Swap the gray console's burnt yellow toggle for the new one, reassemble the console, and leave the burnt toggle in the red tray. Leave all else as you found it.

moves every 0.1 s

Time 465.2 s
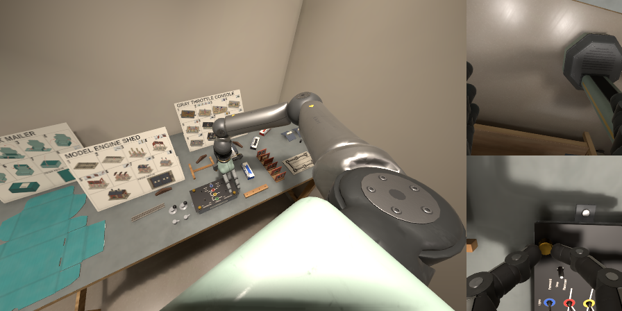C549 R489675360500600500551500414008t500488645i523590638m500514646r477589640e553571351 L363595213501600500582500558126t500576645i523426647m500426647r477426647e411488162 E466549

R501500498500477500500i500504497m500502500r500501500e497494501
R501499499500452500500t500499500i500503498m500502500r500501500
R502499500500442499500m500502500
R502499500500442499500t500499500m500502500
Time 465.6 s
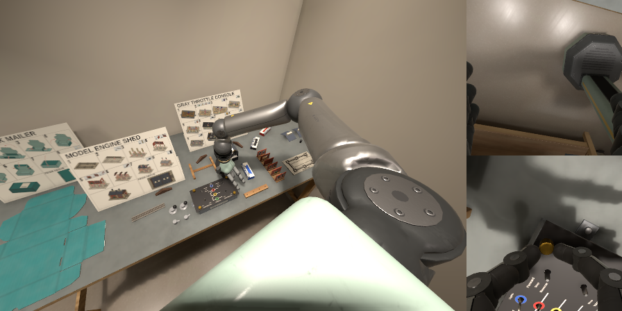C549 R489676360500600500589500455012t500487644i523595635m500517646r477590639e552568352 L363595213501600500582500558126t500576645i523426647m500426647r477426647e411488162 E466549

R502499500499441500500t500499500e493489502
R502499500499441500500t500500501i500507494m500499501r500513490
R502499500500442500500t500504501m500496501
R502499500500447500500m500496500
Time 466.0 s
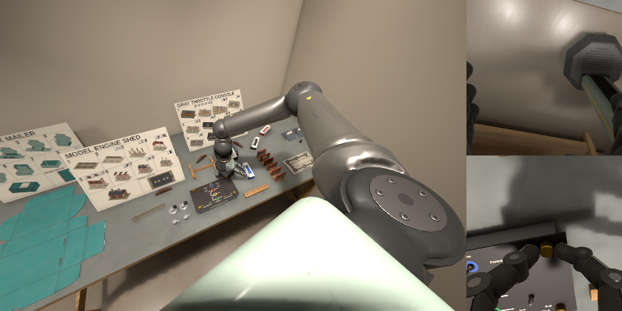C549 R489675360500600500591500542013t500487645i523600632m500517647r477598633e550563352 L363595213501600500582500558126t500576645i523426647m500426647r477426647e411488162 E466549

R501499500500467500500t500500499m500494500
R501499500500492500500t500502499m500496499
R501500499500523500500t500506497i500498502m500491497r500500499
R501500498500547500500t500510496i500494505m500488494r500497503e502507499
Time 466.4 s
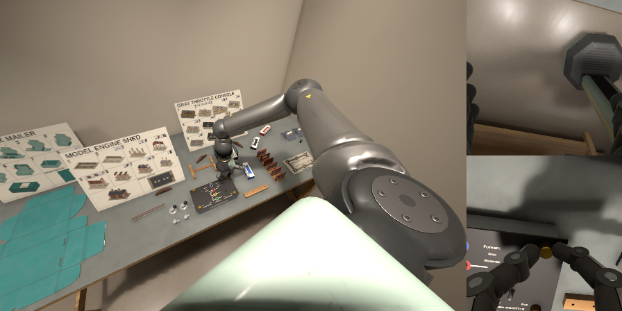C549 R489675360500600500579500562011t500487645i523602629m500515647r477601631e550563353 L363595213501600500582500558126t500576645i523426647m500426647r477426647e412488162 E466549

R500500498500557501500m500487494r500493505
R500500498501558501500t500510496i500494505m500486494r500493505
R500499497501560500500t500509497i500494505r500494505
R499499497500558500500i500493505r500493504
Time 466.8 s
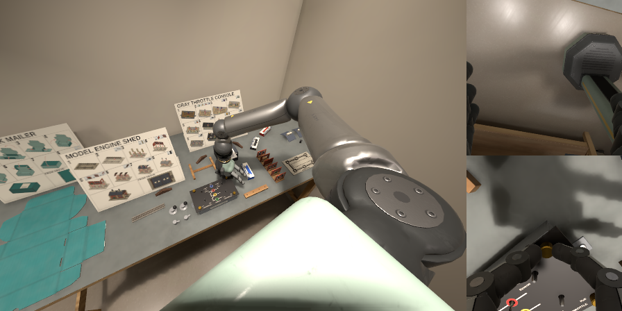C549 R489676360500600501596500471008t500489645i523595635m500515647r477593637e552568352 L363596213501600500582500558126t500576645i523426647m500426647r477426647e411488162 E466549

R499499497500559501500i500493505r500493504e502509499
R499499497500554501500i500494504r500494504
R498499496500533501500i500494504r500493504
hold
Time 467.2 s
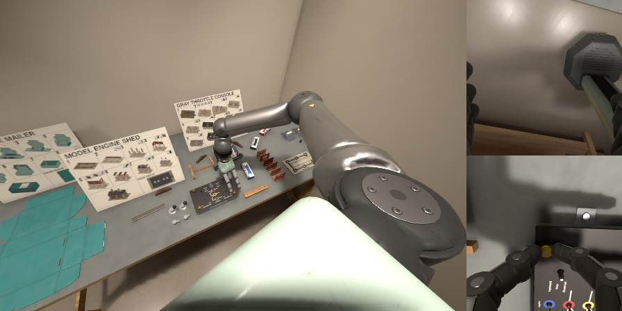C549 R489675361500600500551500414008t500488645i523588641m500514647r477586642e553571351 L363595213501600500582500558126t500576645i523426647m500426647r477426647e411488162 E466549

R498500497500502500500t500509496m500487495r500497502
Rr500497501
hold
Rt500507497m500490496r500499500
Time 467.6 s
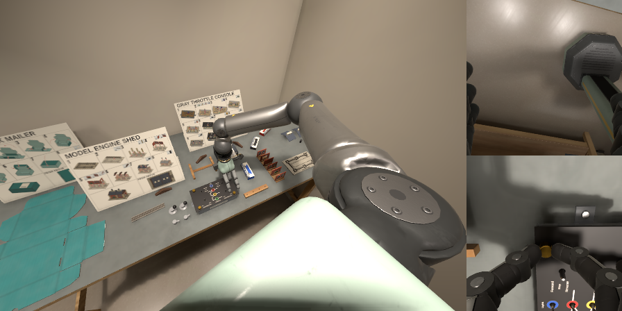C549 R489675361500600500549500413008t500488645i523585642m500514647r477580644e553571351 L363595213501600500582500558126t500576645i523426647m500426647r477426647e411488162 E466549

Rt500502499m500497499r500502499
R499499498500495501500t500499500m500501500
R499499498499475500500
R499499499499453500500t500499500m500501500
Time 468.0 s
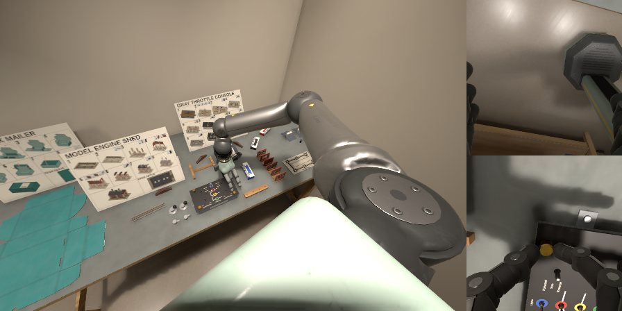C549 R489675361500600500563500422012t500487645i523585642m500516647r477581644e553570351 L363595213501600500582500558126t500576645i523426647m500426647r477426647e411488162 E466549

R500500499500443500500t500499500m500501500r500500501e494489502
R501499499500442500500t500502500i500518487m500499500r500522485
R502498499500442499500t500506500
R502499500500445499500
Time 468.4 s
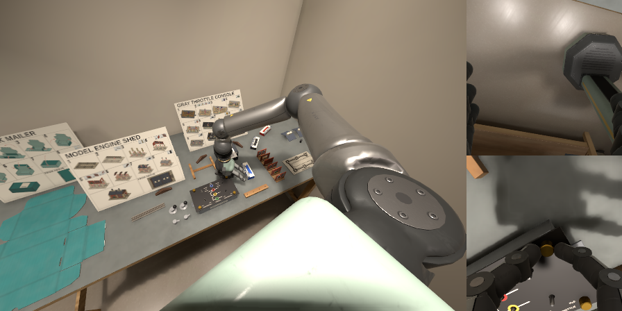C549 R489675360500600500600500509011t500488646i523599633m500517647r477598633e551566352 L363595213501600500582500558126t500576645i523426647m500426647r477426647e411488162 E466549

R501499500500466500500t500501499m500497499
R501500499500492500500t500504497i500501499m500492497r500501499
R501500499500523500500t500506496i500496503m500487495r500495504
R501500500500547501500t500509496i500494505m500485494r500494505e503508499
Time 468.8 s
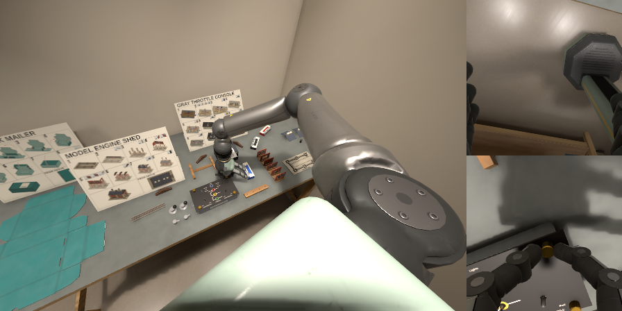C549 R489675360500600500600500503009t500489645i523600632m500516647r477599632e551565352 L363595213501600500582500558126t500576645i523426647m500426647r477426647e412488162 E466549

R501500500500557501500i500494505r500494505
R500499499500558501500i500494505m500487495r500494505
R500499499501558501500i500494505r500493505
R500499498501555500500t500506498i500496503m500490497r500496503e500507499
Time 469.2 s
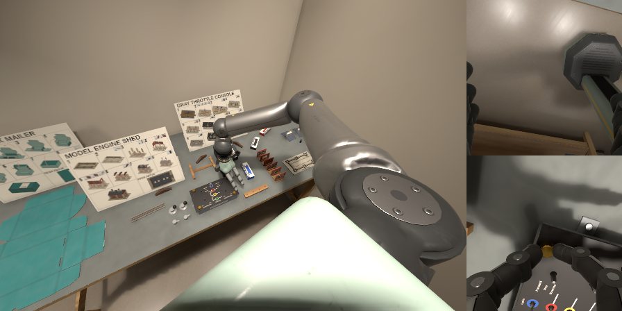C549 R489675361500600500566501425009t500489645i523593637m500515646r477592638e553570351 L363595213501600500582500558126t500576645i523426647m500426647r477426647e411488162 E466549

R500499498500534500500t500502499i500501499m500497499r500501499
R499499498500508500500t500499500i500504497m500501500r500504497
R500500498500482500500i500502498r500504497
R500500498500463500500t500499500i500502498m500501500
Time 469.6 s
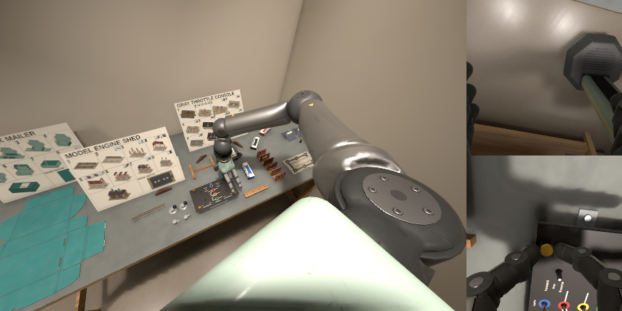C549 R489675361500600500560500420011t500487645i523594637m500516647r477594636e553570352 L363595213501600500582500558126t500576645i523426647m500426647r477426647e411488162 E466549

R501499499499456500500i500503498m500501500
R501499499499454500500t500498500m500503500
R501499499500455500500t500498499m500502500
R501499499500454500500t500502500i500507494m500498500r500507494e493489502
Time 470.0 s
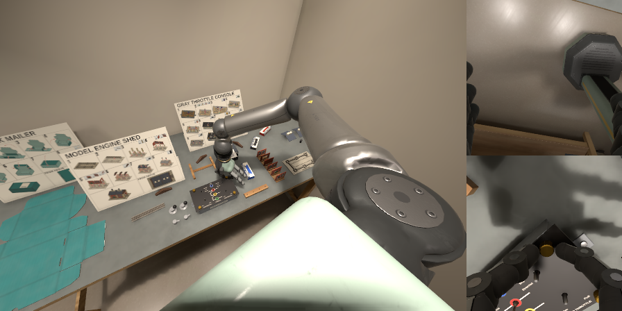C549 R489675360500600500599500484015t500486645i523597634m500519647r477595635e552567352 L363595213501600500582500558126t500576645i523426647m500426647r477426647e411488162 E466549

R501499500500455500500t500505500m500495500
R501499500500458499500
R501499499500473500500t500503500m500494500
R501499499500494500500t500503498i500499500m500495498r500501500
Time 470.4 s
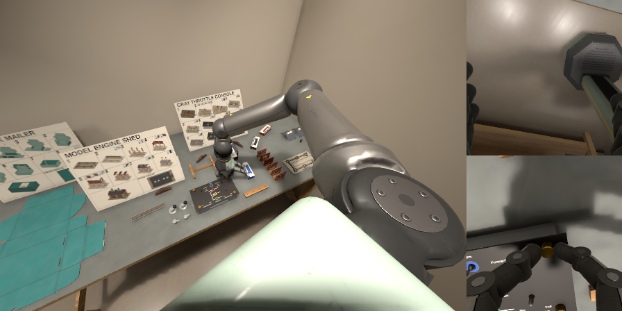C549 R489675360500600500595500533011t500488646i523602629m500517648r477602630e550563353 L363594213501600500582500558126t500576645i523426647m500426647r477426647e412488162 E466549

R501499499500518500500t500506497i500497502m500490496r500497503
R501500499500537501500t500509496i500494505m500486494r500494505
R501500499500545501500t500508496i500494505r500494505
R500499499501545500500t500509496i500494505m500486494r500494505
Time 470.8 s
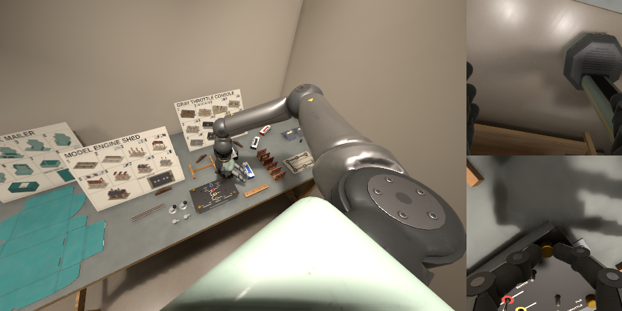C549 R489675360500600500598500480009t500489645i523597634m500515647r477597634e552566352 L363594213501600500582500558126t500576645i523426647m500426647r477426647e412488162 E466549

R500500499501546500500i500494505r500494505
R500500499500546501500i500493505r500493505
R500499499500545501500i500493504r500493505e500506499
R500499498500542500500t500506497i500496503m500490496r500497502
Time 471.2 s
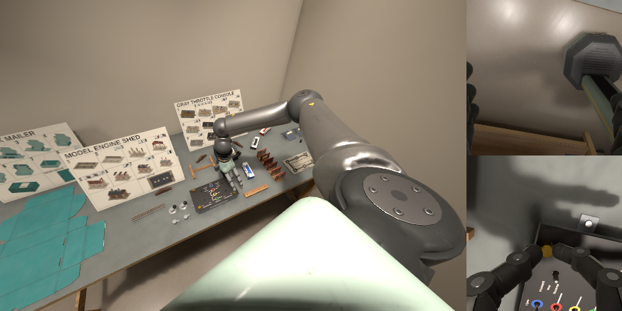C549 R489675361500600500563500422008t500489645i523589640m500515646r477590639e553570352 L363595213501600500582500558126t500576645i523426647m500426647r477426647e411488162 E466549

R500500498500526500500t500502499i500502499m500497499r500502499
R499500498500505500500t500499500i500505497m500501500r500504497
R499499498500477500500r500504497
R500499498500453500500m500501500
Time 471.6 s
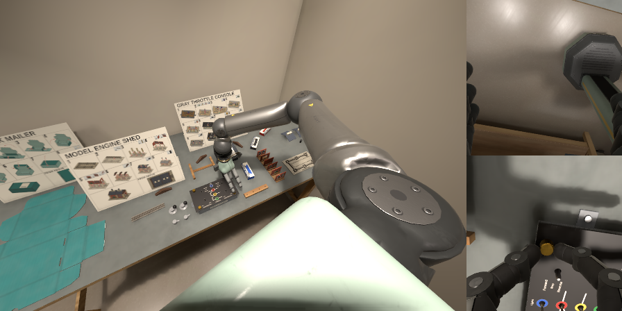C549 R489675361500600500570500429011t500488645i523593637m500517647r477593637e553570352 L363595213501600500582500558126t500576645i523426647m500426647r477426647e411488162 E466549

R501499499500443500500t500499500m500501500
R501499499499442500500t500498500m500503500e493488502
R501499499499442499500t500497500
R501499500500442500500t500502500i500509492m500498500r500509493
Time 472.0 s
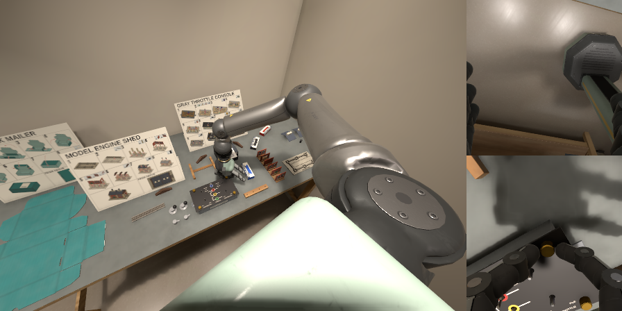C549 R489675360500600500600500498015t500486645i523593637m500519647r477594636e551566352 L363595213501600500582500558126t500576645i523426647m500426647r477426647e411488162 E466549

R502499499500442500500t500505500m500495500
R502499499500446499500t500505500
R501499500500466500500t500500499m500495500
R502499500500492500500t500502499i500501499m500496499
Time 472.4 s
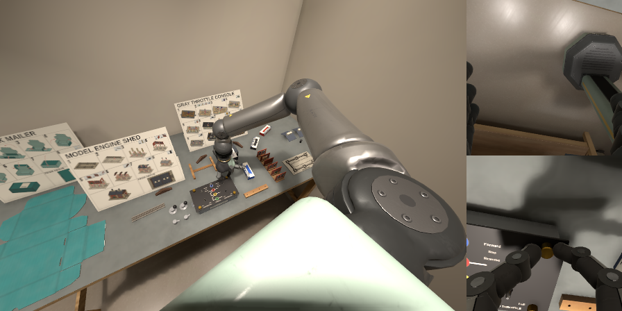C549 R489675360500600500575500566011t500487645i523602629m500516647r477601631e549562353 L363595213501600500582500558126t500576645i523426647m500426647r477426647e412488162 E466549

R501500499500523500500t500506497i500498502m500491496r500499500
R501500499500547501500t500506498i500496504m500493497r500496503e500508500
R501500499500557501500i500495504m500494497r500495504
R500499499501558501500i500494505m500493497r500496503
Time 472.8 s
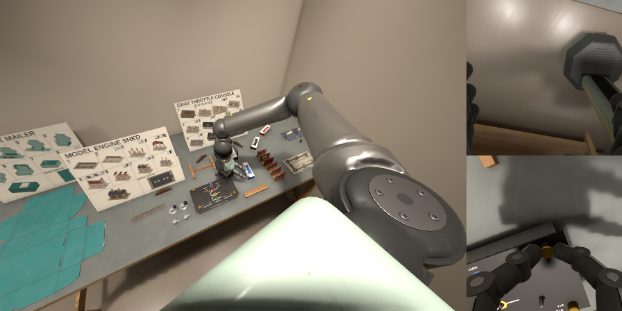C549 R489675360500600500600500503009t500489645i523598633m500515647r477594637e551564352 L363595213501600500582500558126t500576645i523426647m500426647r477426647e412488162 E466549

R500499499501559500500t500506498i500494505m500491497r500498501
R500500499500558501500i500493505m500489496r500498501
R500500499500558501500t500507497i500493505m500488496r500499501e501508499
R500499498500554500500t500508497i500493504m500487495
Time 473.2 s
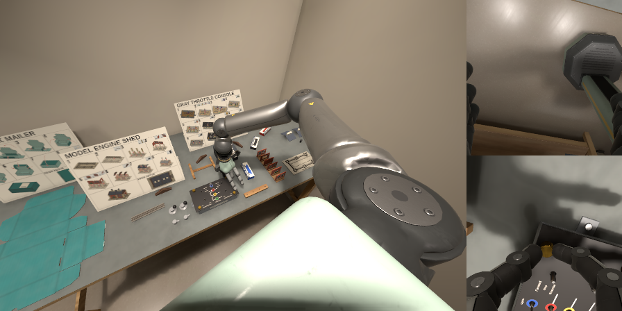C549 R489675361500600500566500425008t500489645i523591638m500515646r477588641e553569352 L363595213501600500582500558126t500576645i523426647m500426647r477426647e411488162 E466549

R499500498500534500500i500493504r500501499
R499500498i500493504
R499500498500502501500i500493504
Ri500493504
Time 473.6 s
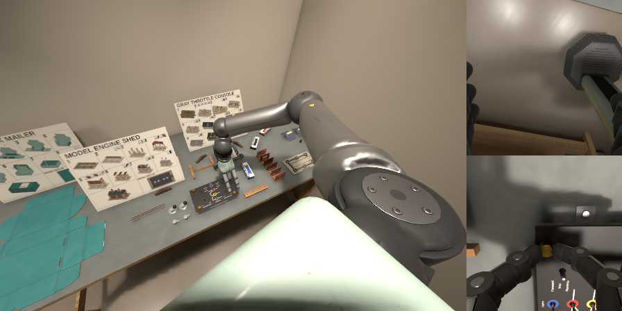C549 R489675361500600500549500413008t500489645i523583643m500515646r477585643e553570351 L363595213501600500582500558126t500576645i523426647m500426647r477426647e411488162 E466549

R499500498500499500500
Rt500506498i500497501m500491497r500504498
R499500499t500502499i500501499m500497499r500502499
R500500499500496500500t500499500i500503498m500501500r500501500
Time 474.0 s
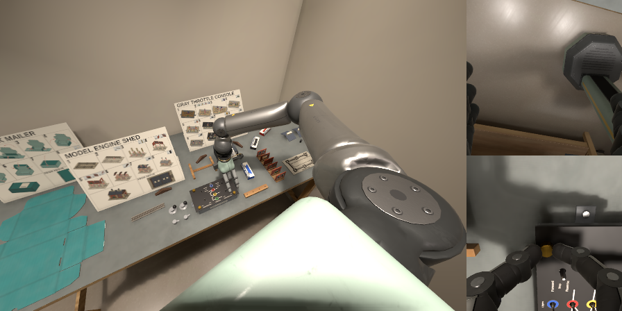C549 R489675361500600500550500413009t500489645i523579645m500515646r477586642e553570351 L363595213501600500582500558126t500576645i523426647m500426647r477426647e411488162 E466549

R500500499500475500500
R499500499500452500500t500499500m500501500
R500499499500443500500t500499500r500502499
R501499499500442500500t500496500i500505498m500502500
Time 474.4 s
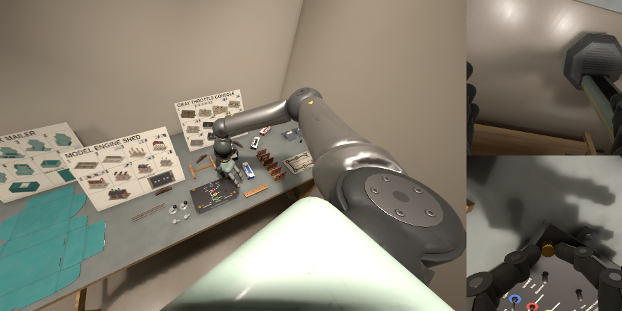C549 R489675361500600500594500465013t500487645i523582643m500518647r477586642e552568352 L363595213501600500582500558126t500576645i523426647m500426647r477426647e412488162 E466549

R501499499500441499500r500502499e492488502
R501499499500441499500t500502500i500520486m500498500r500514489
R501498499499442500500t500505500m500495500r500516488
R502498499499445500500
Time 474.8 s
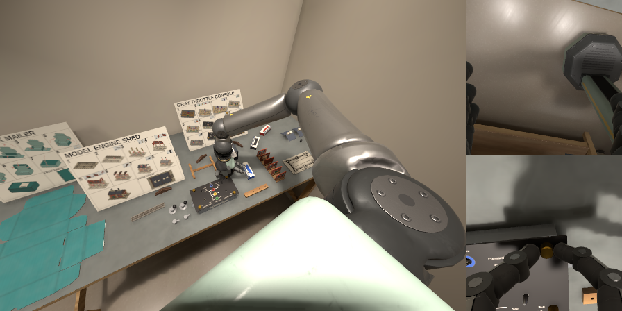C549 R489675360500600500586500550011t500487645i523599632m500516647r477596635e550563353 L363594213501600500582500558126t500576645i523426647m500426647r477426647e412488162 E466549

R502499499500466500500t500506500i500506495m500494500
R501500499500492500500t500503499i500501499m500496499
R501500499500523500500t500506497i500497503m500492496r500501499
R501500500500547500500i500494505m500490495r500496503e502508499
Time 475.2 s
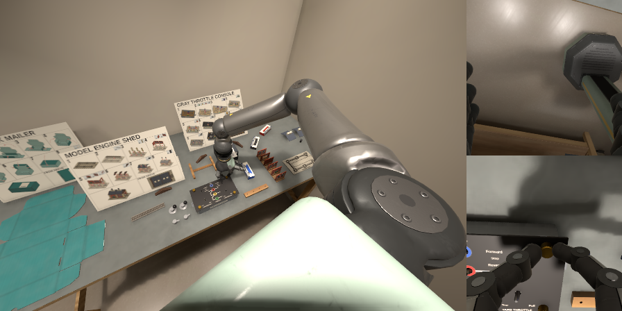C549 R489674360500600500584500554009t500488646i523602630m500516647r477600631e550562353 L363594213501600500582500558126t500576645i523426647m500426647r477426647e412488162 E466549

R501500500500556501500t500506496i500494505m500489495r500493506
R501500500501559501500t500507496i500494505m500488495r500493505
R500500499501558500500t500508496i500494505m500487495r500495503
R500500499500559500500t500508497i500493505r500496502e500509499
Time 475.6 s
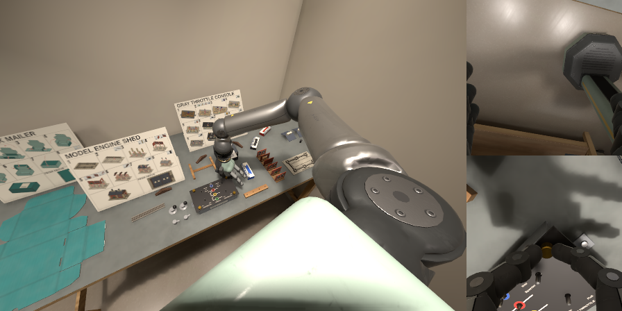C549 R489676361500600500592500460008t500489644i523594636m500515646r477591638e552568352 L363595213501600500582500558126t500576645i523426647m500426647r477426647e411488162 E466549

R500499499500559501500i500493505r500494504
R500499499501553501500t500506498i500496503m500491497
R500500499501533501500t500502499i500502499m500497499r500500501
R499500499500508500500t500500499i500504497m500501500r500503498
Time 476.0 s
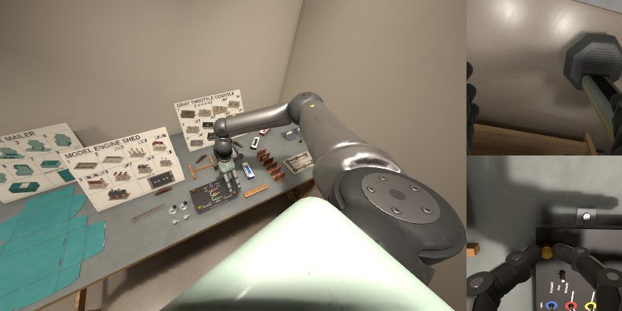C549 R489675361500600500551500414009t500488645i523591639m500515646r477588641e554571351 L363595213501600500582500558126t500576645i523426647m500426647r477426647e411488162 E466549

R498499498499478500500t500499500i500504497
R498499498500453500500m500501500
R500499499500443500500t500499500m500501500e494488502
R501499499500441500500t500498500m500501500
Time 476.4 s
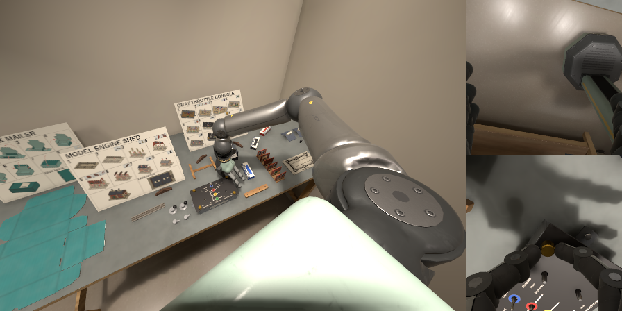C549 R489675361500600500594500465013t500487645i523592638m500518647r477591639e552568352 L363595213501600500582500558126t500576645i523426647m500426647r477426647e411488162 E466549

R501499499500442500500
R501499499500441499500t500501501i500511491r500512490
R502499499500442499500t500504500m500499500
R502499499499446499500
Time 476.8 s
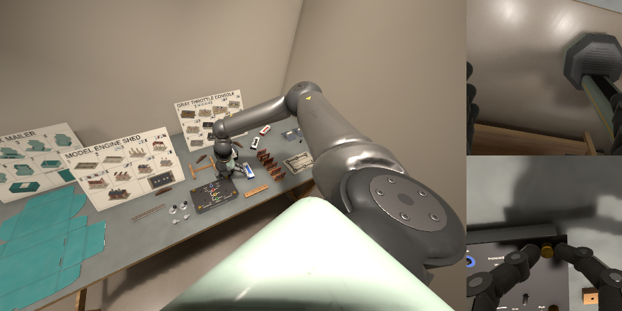C549 R489675360500600500586500550013t500487645i523600631m500518647r477600631e550564352 L363595213501600500582500558126t500576645i523426647m500426647r477426647e411488162 E466549

R502499499499466500500t500503500e494490501
R501500499500491500500t500503498i500501499m500495498r500501500
R501499500501523500500t500506497i500497502m500490496r500497503
R501500500500547501500t500507497i500493506m500489496r500494505
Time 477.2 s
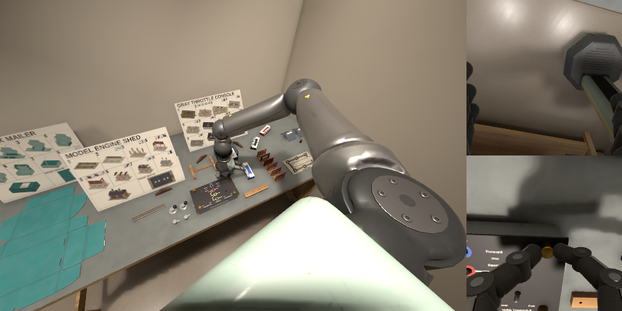C549 R489675360500600500589500545009t500489644i523600631m500515646r477601630e549562353 L363595213501600500582500558126t500576645i523426647m500426647r477426647e412488162 E466549

R501500500500557501500r500494505
R501500500500558501500t500507497i500494505m500489496r500494505
R501500500501559500500i500494505r500494505
R501500499501558500500i500493505r500493505
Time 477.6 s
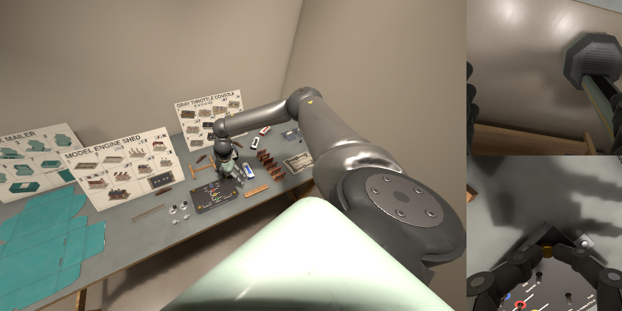C549 R489675361500600500592500460008t500490644i523594637m500515646r477594636e552568352 L363595213501600500582500558126t500576645i523426647m500426647r477426647e411488162 E466549

R500500499500559501500t500505498m500492498r500493505e501509499
R500500499500554501500t500504499i500498501m500494499r500496503
R500500499500534501500t500501500i500504497m500498500r500502499
R499500498500508500500t500499500i500506496m500500499r500504497
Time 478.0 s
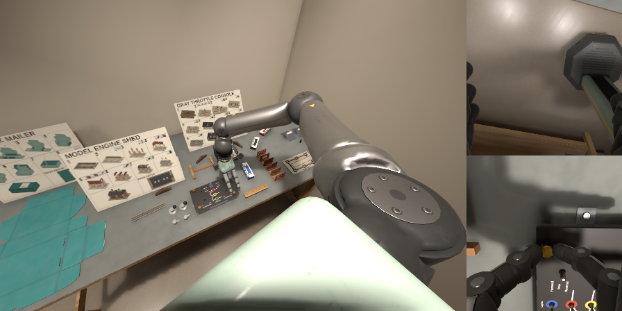C549 R489675361500600500551500414009t500489645i523587641m500515646r477590639e553571351 L363595213501600500582500558126t500576645i523426647m500426647r477426647e411488162 E466549

R499500498500477500500
R499500498500453500500t500499499m500501499
R500500499500443500500i500503498m500501500
R500499499500441500500t500499499m500501500r500503498e493488502
